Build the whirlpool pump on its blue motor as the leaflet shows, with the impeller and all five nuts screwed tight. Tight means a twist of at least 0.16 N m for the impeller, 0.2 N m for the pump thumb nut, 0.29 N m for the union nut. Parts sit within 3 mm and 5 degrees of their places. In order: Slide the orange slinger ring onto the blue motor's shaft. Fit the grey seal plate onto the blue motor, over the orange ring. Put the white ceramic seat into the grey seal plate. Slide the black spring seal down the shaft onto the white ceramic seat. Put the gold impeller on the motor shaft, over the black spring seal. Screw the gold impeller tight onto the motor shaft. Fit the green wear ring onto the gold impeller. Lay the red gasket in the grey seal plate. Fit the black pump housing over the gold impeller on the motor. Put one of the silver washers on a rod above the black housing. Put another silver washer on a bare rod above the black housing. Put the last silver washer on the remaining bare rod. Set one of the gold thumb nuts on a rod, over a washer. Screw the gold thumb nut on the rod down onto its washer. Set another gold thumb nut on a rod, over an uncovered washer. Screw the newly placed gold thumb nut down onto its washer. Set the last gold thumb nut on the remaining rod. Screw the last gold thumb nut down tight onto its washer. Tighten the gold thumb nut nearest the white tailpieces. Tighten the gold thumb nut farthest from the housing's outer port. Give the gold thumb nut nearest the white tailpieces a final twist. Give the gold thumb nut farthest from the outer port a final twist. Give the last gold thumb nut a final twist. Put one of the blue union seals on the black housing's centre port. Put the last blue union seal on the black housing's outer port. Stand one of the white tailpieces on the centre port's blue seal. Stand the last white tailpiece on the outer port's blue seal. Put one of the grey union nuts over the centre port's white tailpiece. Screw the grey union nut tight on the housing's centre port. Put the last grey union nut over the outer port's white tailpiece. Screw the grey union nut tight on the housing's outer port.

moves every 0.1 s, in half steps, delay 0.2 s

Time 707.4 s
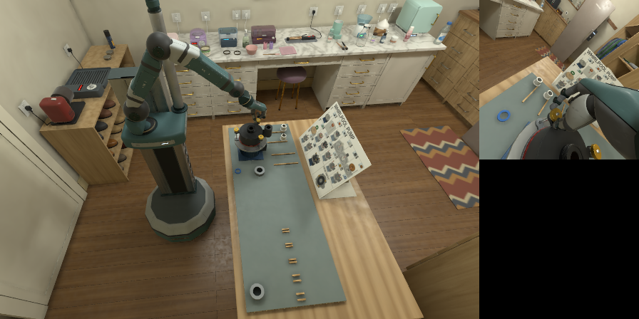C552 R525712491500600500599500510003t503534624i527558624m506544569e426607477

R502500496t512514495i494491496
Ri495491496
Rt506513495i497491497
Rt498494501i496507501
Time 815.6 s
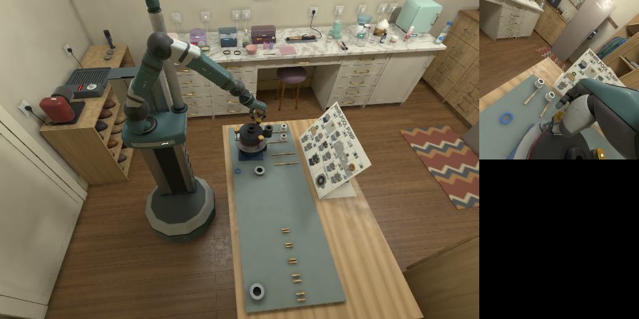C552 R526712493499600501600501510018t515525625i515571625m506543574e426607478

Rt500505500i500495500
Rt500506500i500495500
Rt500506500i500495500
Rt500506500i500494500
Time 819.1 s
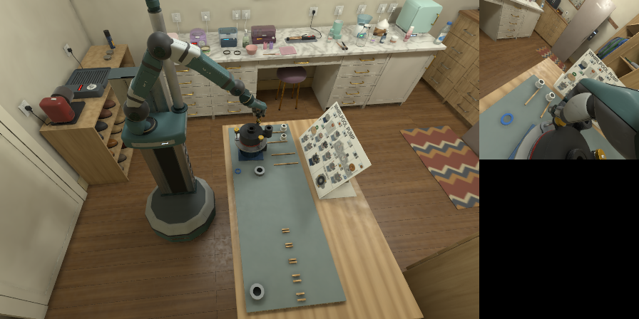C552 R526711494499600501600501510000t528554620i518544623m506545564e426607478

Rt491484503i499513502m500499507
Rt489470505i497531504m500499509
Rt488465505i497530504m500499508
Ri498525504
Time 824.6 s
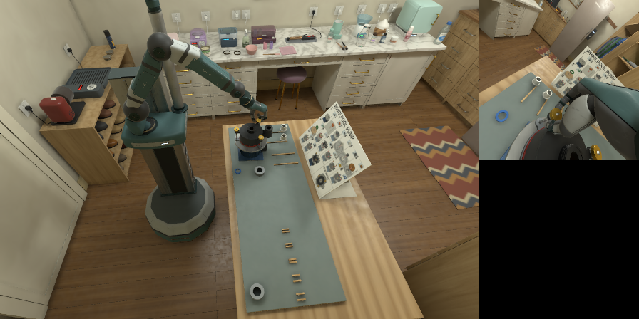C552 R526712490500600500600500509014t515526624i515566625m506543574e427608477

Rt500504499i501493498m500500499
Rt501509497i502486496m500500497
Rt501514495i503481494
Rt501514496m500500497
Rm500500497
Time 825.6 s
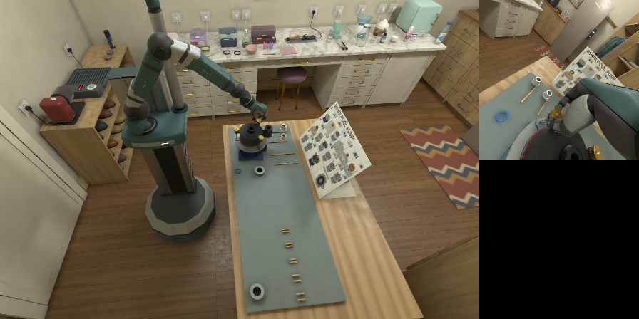C552 R526712490500600500600500509010t515529624i515564625m507544568e427608477

hold
Rm500500497
hold
hold
Rm500501499
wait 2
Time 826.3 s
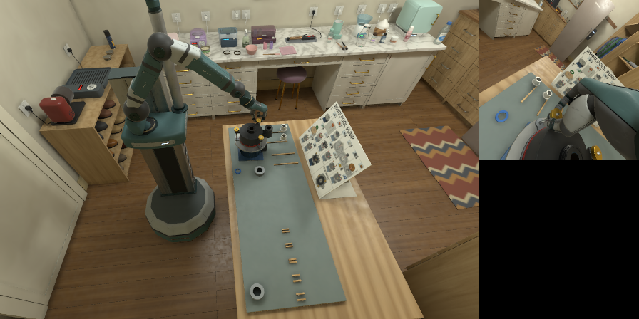C552 R526712490500600500600500509010t515529624i515564625m507544564e427608477

hold
Rt501508498i502492498m500500501
Rt500496500i500504500m500500502
Rt498495500i501505500m500499503
Rt493497500i506502500m500499503
Rt488502500i512498500m500500503
Rt486506500i514494500
Rt490508500i509492500
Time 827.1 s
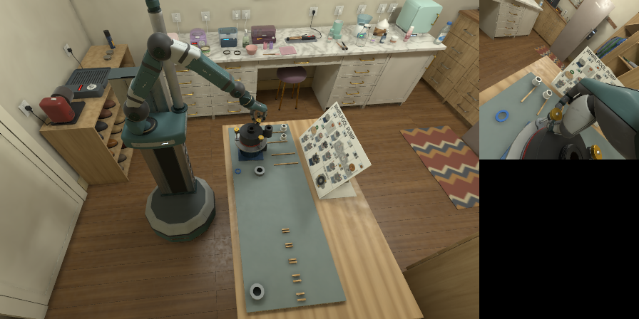C552 R526712490500600500600500509016t513526624i517568625m507544566e427608477

Rt499510500i501490499m500500501
Rt508514499i494486497m500500501
Rt512516497i492484494
Rt514510499i494489496m500500501
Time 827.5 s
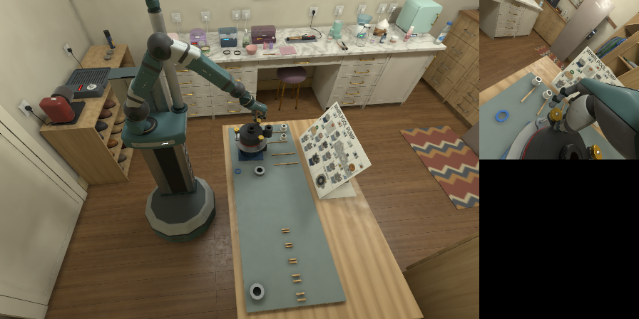C552 R526712490500600500600500509007t500531624i531562626m507544568e427608477

Rt514510498
Ri494489495
Rt515512497i494489495m500500501
Rt515512496i494488494
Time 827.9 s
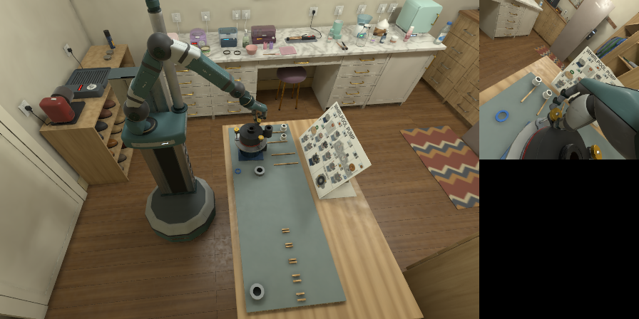C552 R526712490500600500600500509002t502535624i527558625m507544569e427608477

Rt516513495i494488494
Rt516514495
Rt512516494i496487495
Ri497487495
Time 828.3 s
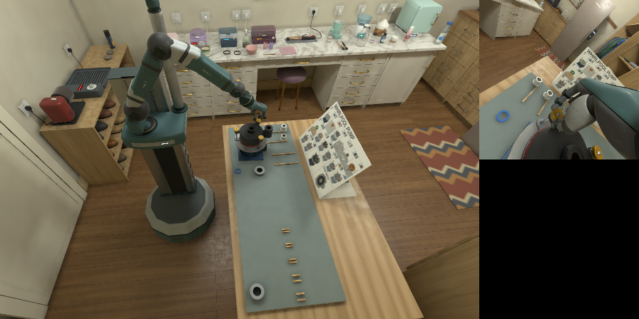C552 R526712490500600500600500510006t506532624i523560625m507544570e427608477

Rt500496500i496505501
Rt495490501i497508501
Rt495489501i499509501
Rt492495500i503504500
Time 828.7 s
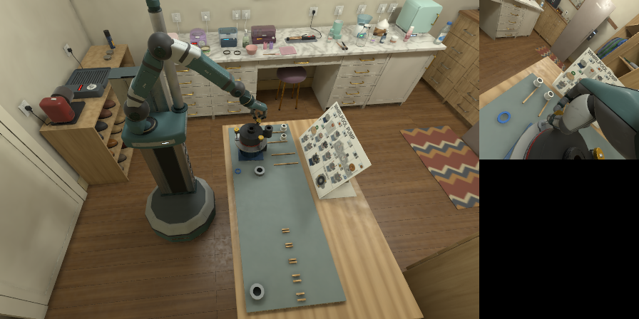C552 R526712492500600500600500510001t520536622i517559624m507544570e427608477

Rt489500500i510499500
Rt485505500i513495500
Rt487507500i512493500
Rt495509500i505492499
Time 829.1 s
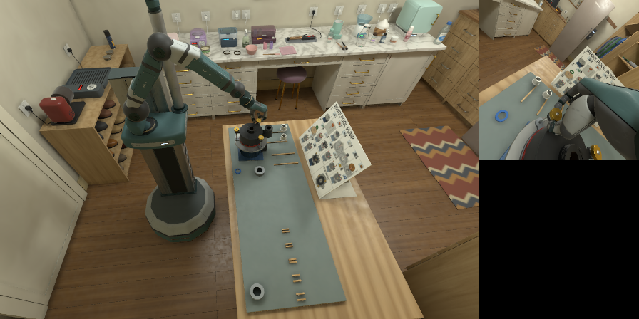C552 R526712490500600500600500509016t511525624i520568625m507544570e427608477

Rt505513499i497488497
Rt512516498i492484495
Rt514511499i493488496
hold
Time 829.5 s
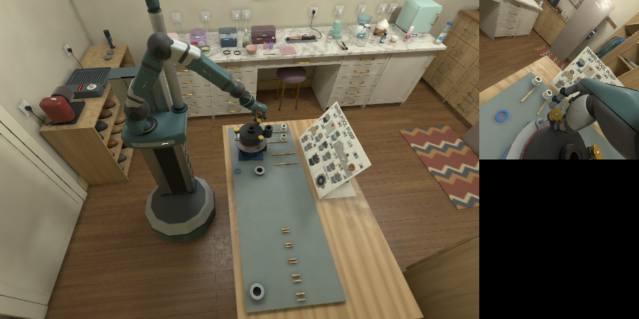C552 R526712490500600500600500509002t501534624i529558625m507544570e427608477

Rt513510498i495489496
Rt513511498i495489496
Rt514511497
Ri495489495
Rt515512497i495488495
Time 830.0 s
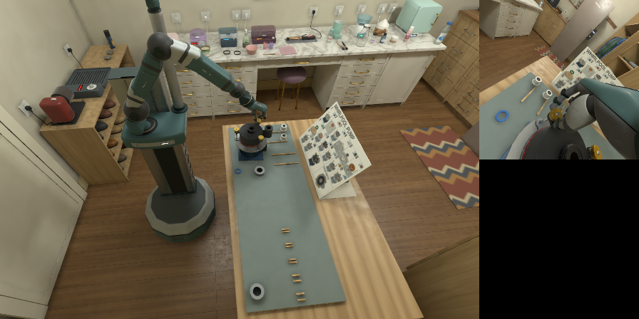C552 R526712490500600500600500509003t502534624i526559625m507544570e427608477

hold
Ri496489495
Rt500500499i499503500
Rt498498499i500505500
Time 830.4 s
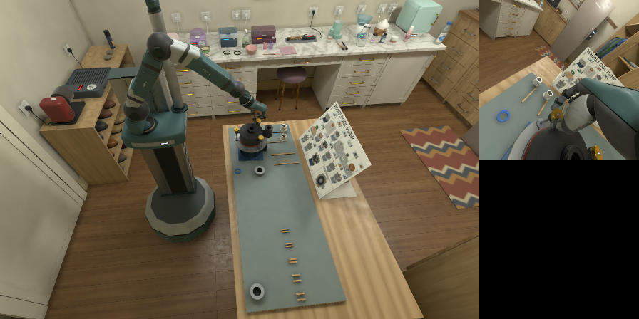C552 R526712491500600500600500510006t508531625i523559625m507544570e427608477

Rt497496499i501506500
Rt497498500i502504500
Rt495500500i504500500
Rt494503500i506497500
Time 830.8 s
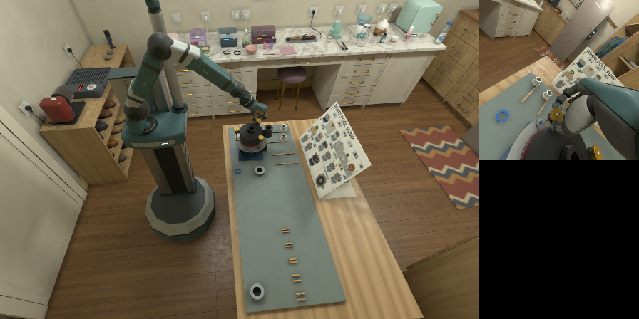C552 R526712490500600500600500509012t506528624i524565625m507544570e427608477

Rt494505500i506496500
Rt497506500i503495500
Rt504509500i498491499
Rt511514498i493486496
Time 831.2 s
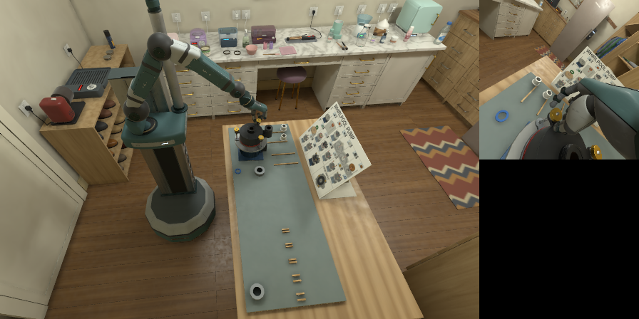C552 R526712490500600500600500509008t499531624i530563625m507544570e427608477

Rt513515497i492485495
Rt514510499i494489496
hold
Rt513509499i495489496
hold
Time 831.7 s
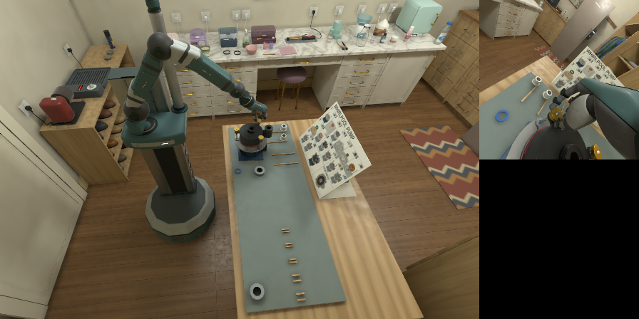C552 R526712490500600500600500509001t502536624i527558625m507544570e427608477

hold
Ri496489496
Rt513511498
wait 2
Rt509512498
Rt502504500i500498499
Rt497497500i504504500
Rt499496500i503505500
Rt504494500i498507500
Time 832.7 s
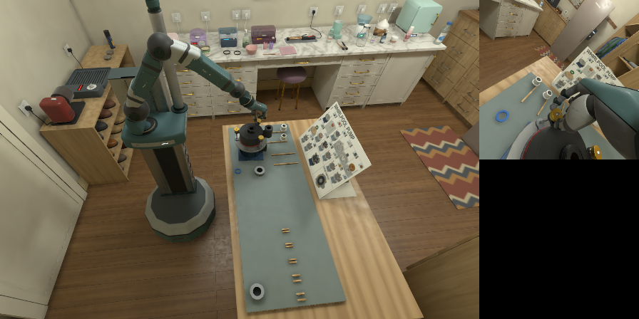C552 R526712490500600500600500509002t501534624i527558625m507544570e427608477

Rt510493500i491507500
Rt514494500i488506500
Rt499500500i501500500
Rt499501500i502499500m500500502
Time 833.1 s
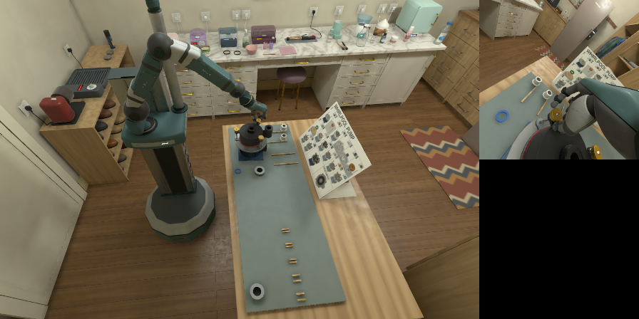C552 R526712490500600500600500509011t504529624i525566625m507544570e427608477

Rt504499500i497501500m499499504
Rt508497500m499499504
Rt507506500i493500500
Rt502505500i496498500m500500501
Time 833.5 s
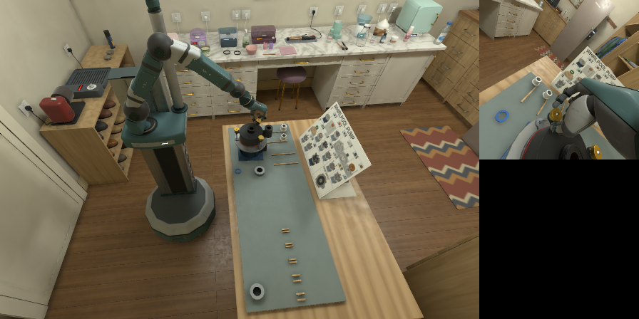C552 R526712490500600500600500509014t509527624i522567625m507544572e427608477

Rt501504500i498497500
Rt500499500i499495500
Rt500502499i500498499
Rt501508498i501493498m500500498
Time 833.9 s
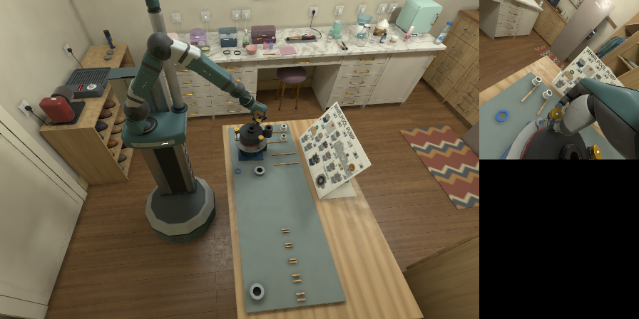C552 R526712490500600500600500509012t515529624i515567626m506543574e427608477

Rt502514497i502489497m500500497
Rt502515496i502488497m500500497
Rt501514496i502487496m500500497
Rt501514496m500500497
Rm500500497
Rm500500497
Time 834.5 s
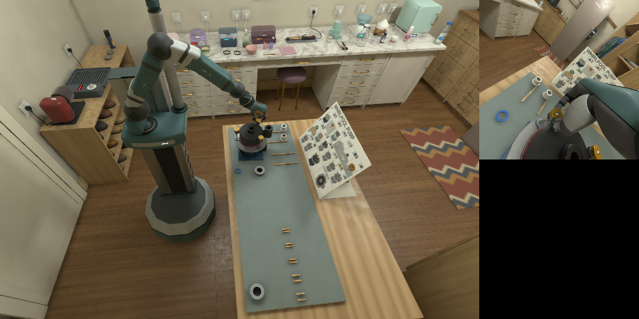C552 R526712490500600500600500509009t515530624i516565625m506543571e427608477

hold
Rm500500497
hold
Rm500500497
hold
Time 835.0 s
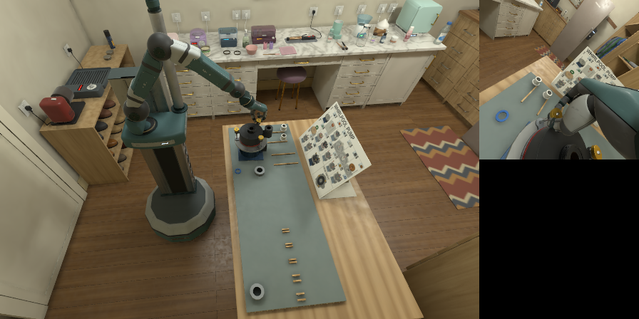C552 R526712490500600500600500509009t515530624i516565625m506543566e427608477

hold
Rm500501499
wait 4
Rt501511497i501489497m500500501
Rt500498500i500502500m500500502
Rt499495500i501505500m500500503
Rt494497500i506503500
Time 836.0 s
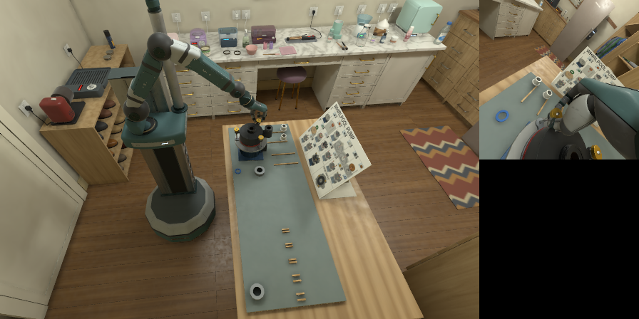C552 R526712490500600500600500509010t515530624i516565625m506544563e427608477

Rt488501500i511499500m500500502
Rt486506500i514494500m500500502
Rt489508500i510493500
Rt498510500i503491499m500500502
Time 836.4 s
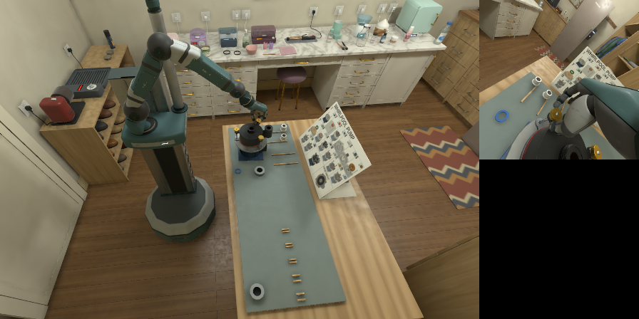C552 R526712490500600500600500509014t507527624i524568625m506544566e427608477

Rt507513499i495487497
Rt513516497i492484495
Rt515511499i494489497
Ri494490496m500500501
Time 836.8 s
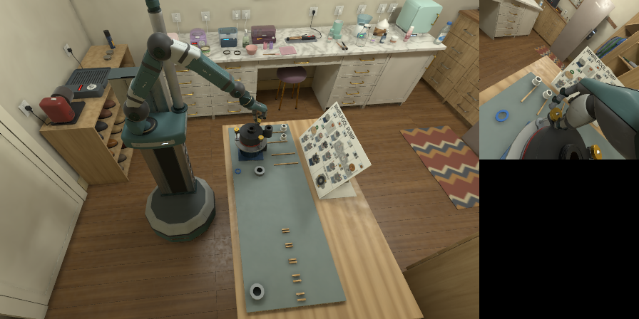C552 R526712490500600500600500509000t501536625i529558624m506544568e427608477

Rt514510498
Rt514512497i493490495
Rt515512496
Rt516513496i494489495
Rt517514496i495488495
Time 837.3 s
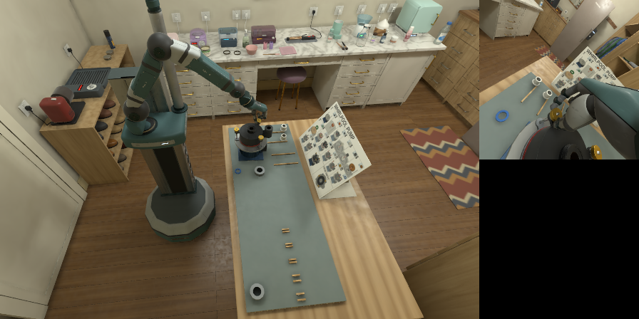C552 R526712490500600500600500509003t502534624i525559625m506544569e427608477

Rt517515495i495488495
Rt515517495
Rt504499499i497504500
Rt498495500i499507501
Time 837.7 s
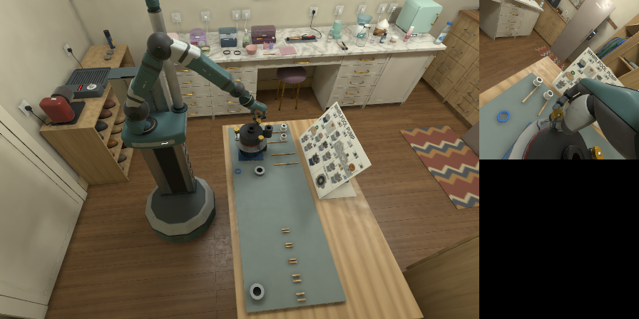C552 R526712491500600500600500510006t513532625i519561625m506544569e427608477

R501498489t495492500i500509500
Rt493496500i503505500
R500500500t490500500i508500500
Rt487505500i511495500
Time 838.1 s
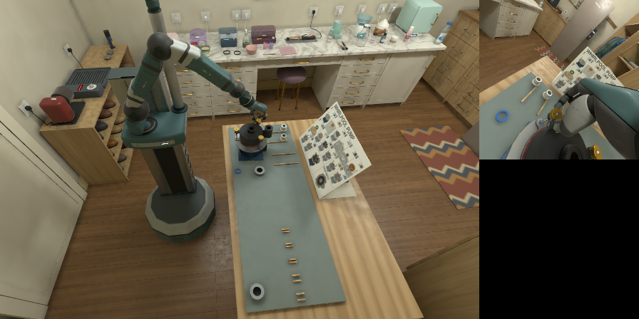C552 R526712490500600500600500509013t514528624i518567625m506544569e427608477

Rt488508500i511493500
Rt495509500i506492500
Rt504512499i498489498
Rt511515498i492485496
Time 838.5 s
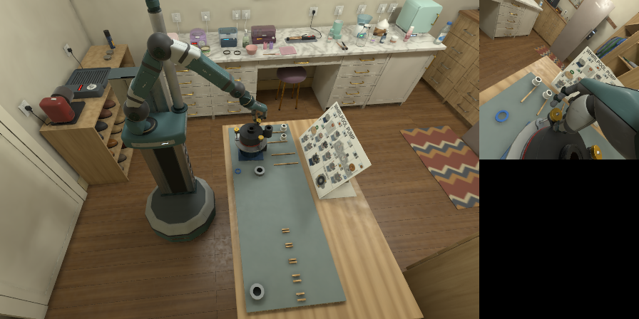C552 R526712490500600500600500509008t499531625i531564625m506544569e427608477

Rt513515497i491485495
Rt514510499i494490497
Rt514510499i495490496
hold
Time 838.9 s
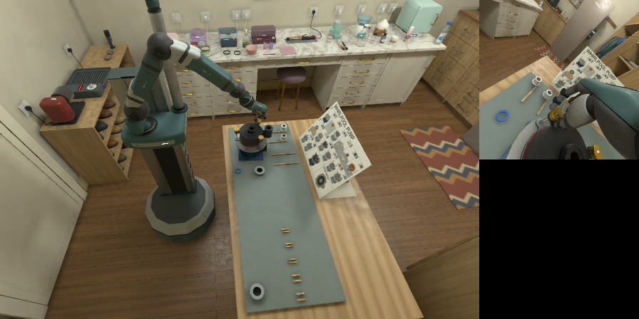C552 R526712490500600500600500509000t501536624i527558625m506544569e427608477

Rt515511498
hold
Rt515512497i495490495
Rt515512497
hold
Ri496490496
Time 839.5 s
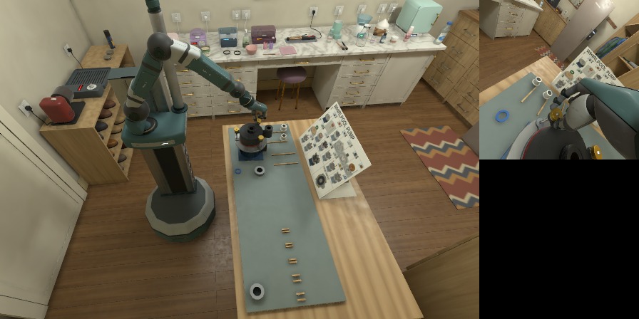C552 R526712490500600500600500509002t502534624i526558625m506544569e427608477

Rt503498500i502505500
R500498497t501496500i504507500
hold
Rt497500500i504502500
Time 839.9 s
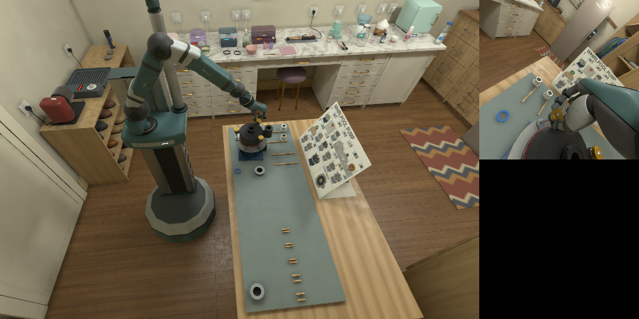C552 R526712490500600500600500510007t504531624i525561624m506544569e427608477

Rt496503500i504498500
Rt495504500i504496500
Rt498505500i502496500
Rt504508500i498493499
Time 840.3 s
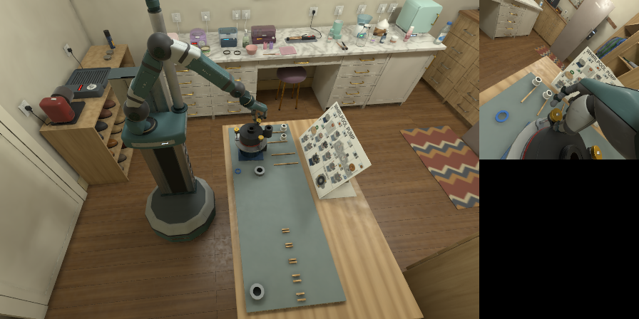C552 R526712490500600500600500509008t500531624i530564624m506544569e427608477

Rt510512499i493488497
Rt513515498i491485496
Rt515510499i494490497
hold
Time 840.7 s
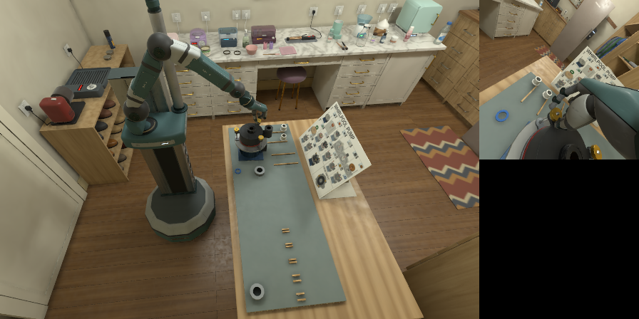C552 R526712490500600500600500509000t501536624i529558624m506544569e427608477

hold
Ri496490496
Ri495490496
Rt514511498
hold
Ri496490496
hold
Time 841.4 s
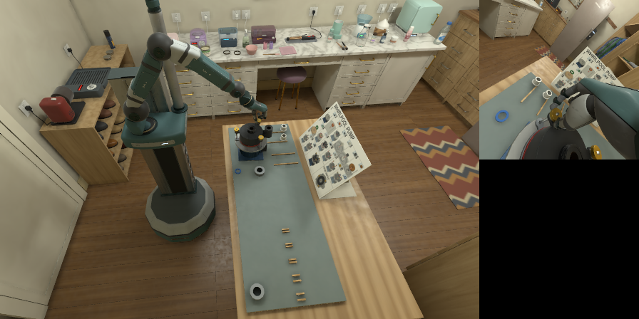C552 R526712490500600500600500509002t502535624i526558625m506544569e427608477

Rt510514498
Rt504506499i500497498
Rt499499500i504504500
Rt500497500i504506500
Rt504495501i500508501
Rt509493500i493507500
Rt512494500i488506500
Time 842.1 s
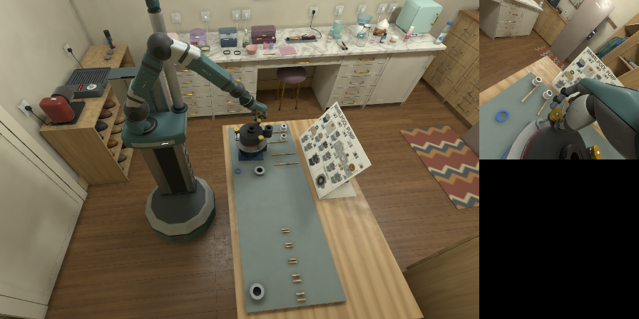C552 R526712490500600500600500509005t500533624i529561624m506544569e427608477

Rt501500500i499500500
Rt499501500i502499500m500500501
Rt504498500i497500500m500499504
Rt508496500i493501501m500499505
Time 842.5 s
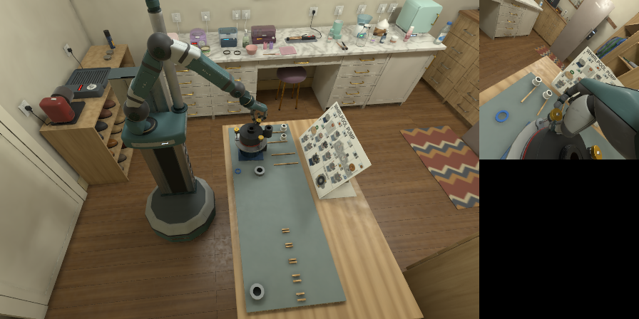C552 R526712490500600500600500509015t510527624i520569625m506544569e427608477

R500496500t507496500i494502501
R500476500i497501500
R496452498i498501500
R467450481500504500500t500499500
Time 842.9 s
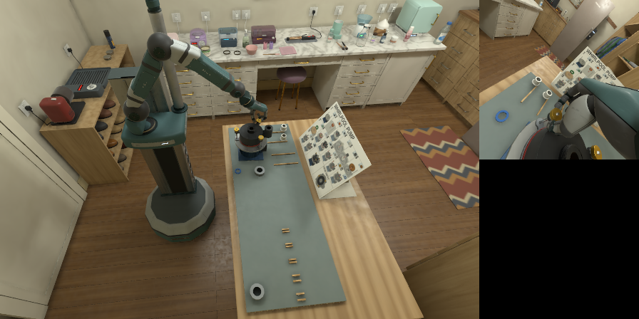C552 R526712490500600500600500509017t514525624i517569626m506543574e426608477

R433460461500508500500
R412476450500510500500
R407488446500510500500
R411498445499510501500
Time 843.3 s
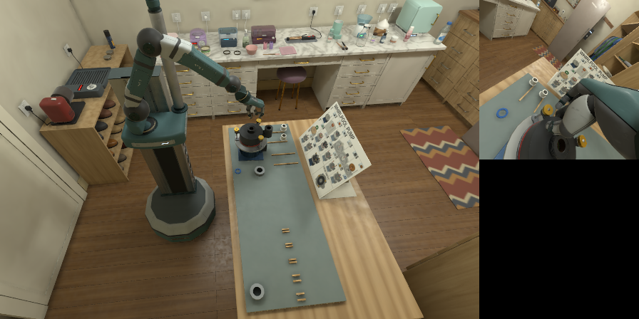C552 R522703487500600500600500507018t515524624i516570626m506543574e416602475

R417506448499510501500
R444520464500508503500
R477530483
R498526494
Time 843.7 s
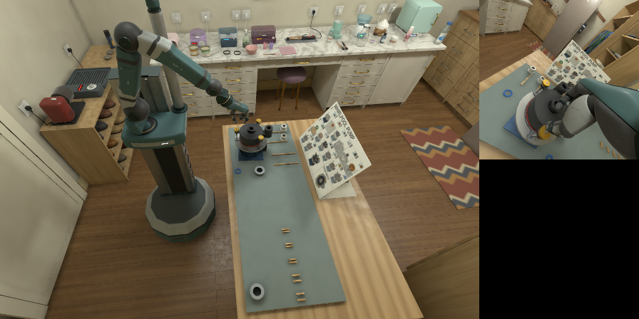C552 R500701475501600500600499499019t515523624i515570626m506543574e400596472

R501510499500500500500
R499500499
hold
hold
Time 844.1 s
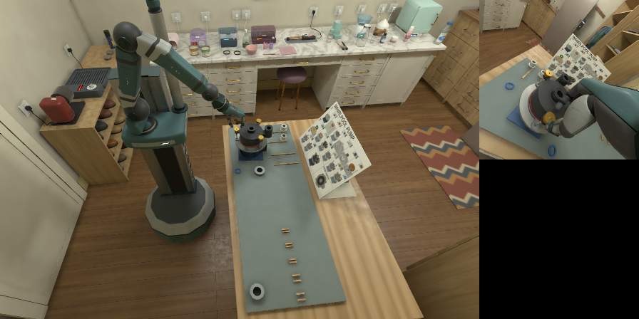C552 R497706473500600500600500497019t515523624i515570626m506543574e401596472

hold
hold
R499516499
R499530499
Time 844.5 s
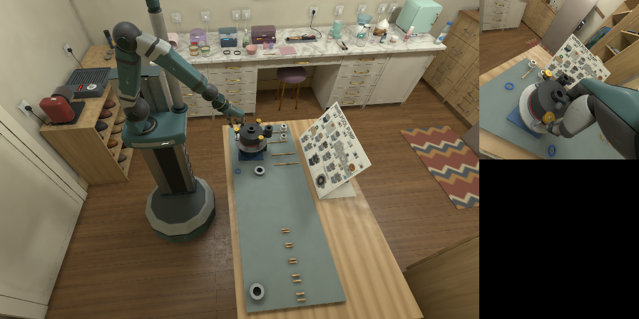C552 R497706473500600500600500497019t515523624i515570626m506543574e401596472

R500530500
R500522500
R497512500
hold
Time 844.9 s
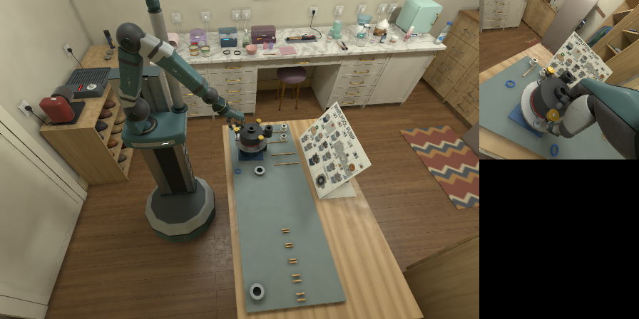C552 R497710473500600500600500497019t515523624i515570626m506543574e404597472

hold
hold
hold
hold
